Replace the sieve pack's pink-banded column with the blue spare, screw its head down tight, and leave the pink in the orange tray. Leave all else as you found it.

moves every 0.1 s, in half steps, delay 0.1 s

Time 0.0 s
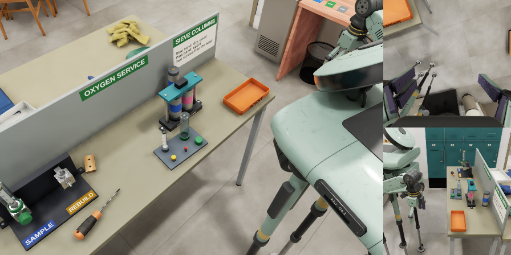C551 R650682475500600500588500547120e673662398

hold
B499502497
B496509489
B493518478
B489527467
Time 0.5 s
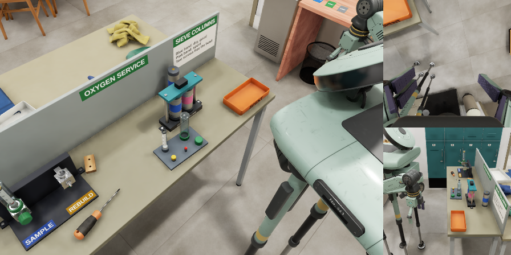C551 R652682471500600500590500544120e673662394

B487534459
B486538454
B486540453
B486539453
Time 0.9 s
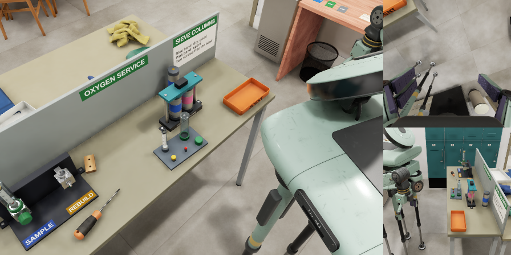C551 R658682454500600500595500532120e669662375

B487535458
B489528466
B492520475
B495510486
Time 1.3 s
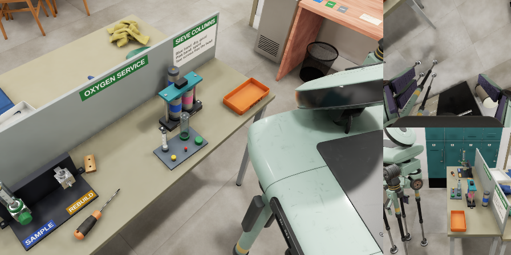C551 R661682439500600500597500523120e664662359

hold
hold
hold
hold
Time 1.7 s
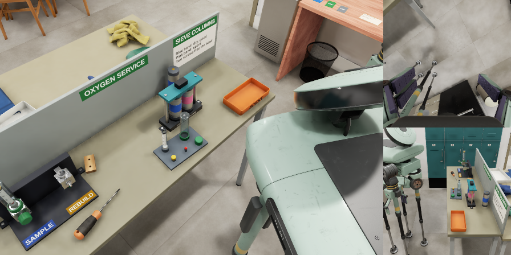C551 R661682438500600500598500522120e663662358

hold
hold
R468498505500500500460e496488501
R431494511500498500460e494484511
R398490515500498500460e498488528
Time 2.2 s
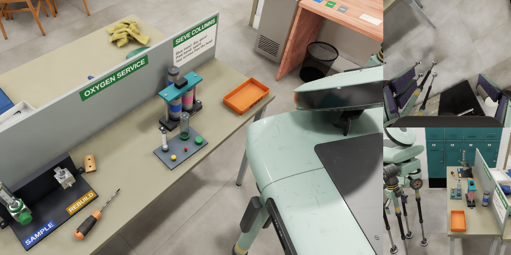C551 R657682439500600500598500522119e663660359

R383488517500498500460e498488540
R374488520500496500460e498488554
R369488520500496500460e497490567
R369488520500496503460e494494581
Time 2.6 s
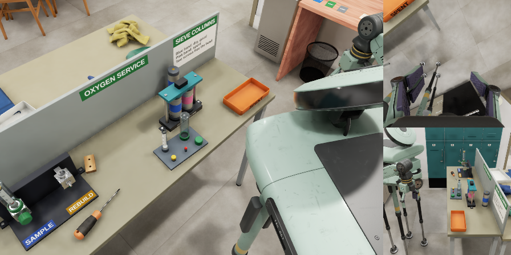C551 R633679443501600500597499524087e662658369

R369490520500498503460e488492589
R370494519500498503462e483494598
R369496520499496501500e477498609
R369498520e468500616
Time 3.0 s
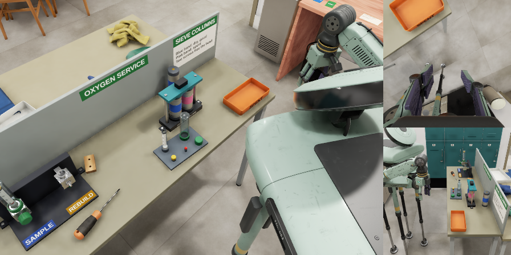C551 R607678446501600500597499525051e659656389

R372500520e456488605
R369500520501498501500e446482598
R372500520501496501500
R369500520
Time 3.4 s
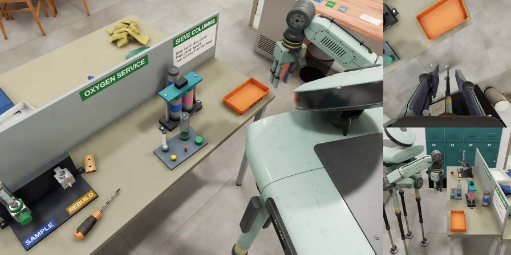C551 R581677450501600500596499528036e648652409

R369500520500496503500
R372500520e412484587
R373500521501498501500e406494588
R369500523501496501500e395508593
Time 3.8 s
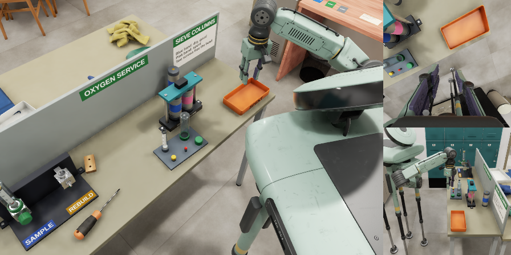C551 R554677454501600499596500530036e630648426

R372500520e392500574
R373500519
R373500521501498501500e383506557
R379500521501496501500e385514550
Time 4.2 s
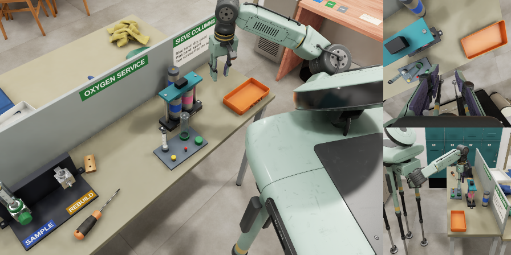C551 R528677458501600500595499531036e607647440

R386502520e390510535
R407502515501498501500e413500515
R432500512e436498508
R463500509
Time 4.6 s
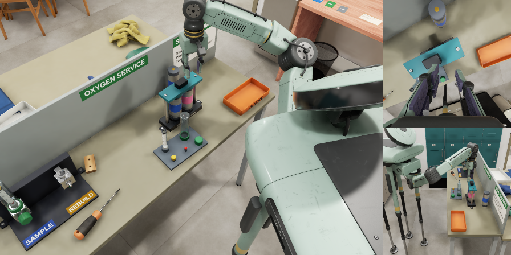C551 R506677461501600499594499533036e587648445

hold
hold
hold
hold
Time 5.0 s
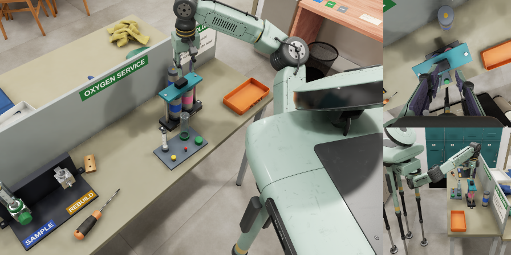C551 R503677462500600500594500533036e586648445

hold
R506504506500524500483
R511510514500552500500e511506503
R517512520500578500500e517508503
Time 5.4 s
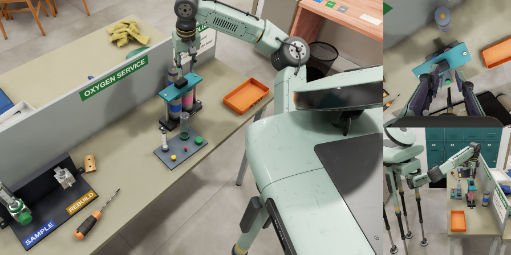C551 R504678464500600500599500517029e587648445

R522512524499594501500
R524508527500604500500e520504500
R522504527500604500500e517504500
R523502528500606500500e516504501
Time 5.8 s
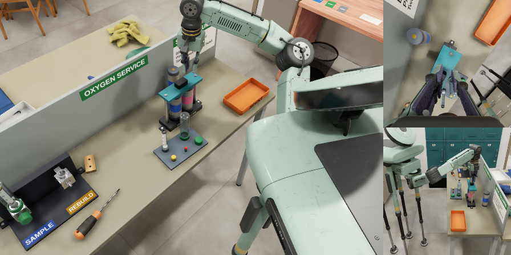C551 R509680469500600500587500451019e591649445

R524502527500604500500e516502498
R520506522500596500500
R516514518500584500500
R510526513500564500500
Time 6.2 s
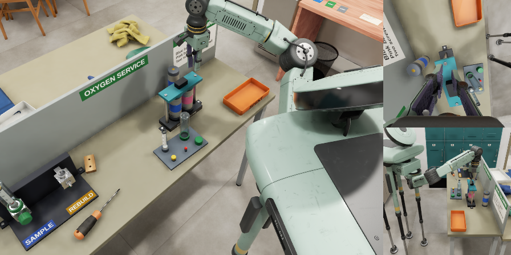C551 R513681473500600500537500407019e594649445

R506536506500546500500
R501528501500524500500
hold
hold
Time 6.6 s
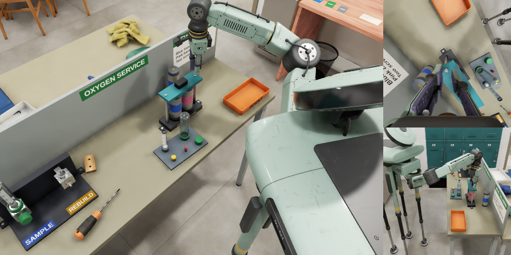C551 R514686474500600500517500401019e596650445

hold
R499502501500502500500
R497508500500510500500
R497512500500514500500
R497512500500516500500
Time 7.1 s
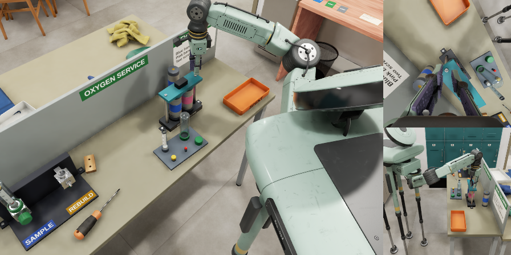C551 R513688474500600500511500401019e596650445

R499512501500514500500e501494496
R500512500501512499500
R500512500501508499500
R500510500500504500500
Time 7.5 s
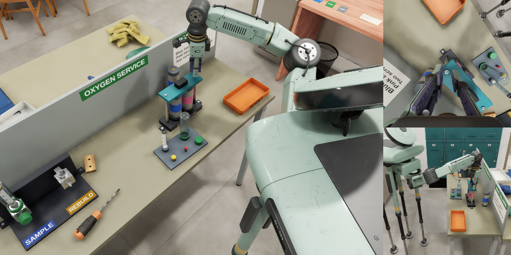C551 R513690474500600500503500400019e596649444

R500512500
R500512500
R500512500
R500512500
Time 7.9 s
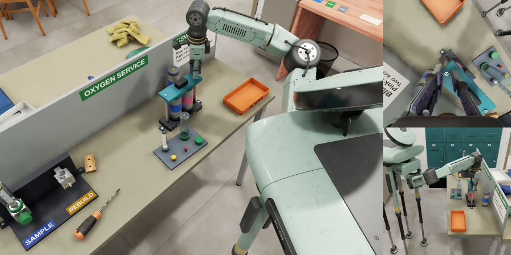C551 R513692474500600500502500400019e596650445

R500500500
hold
hold
hold
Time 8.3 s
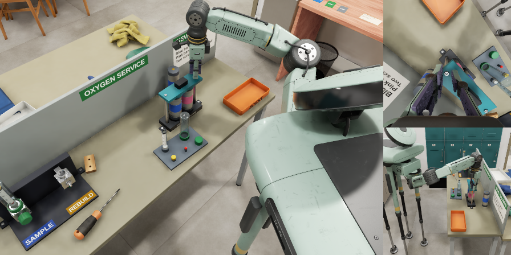C551 R513692474500600500502500400019e596650445

hold
hold
R499502501
R501502501500500500481
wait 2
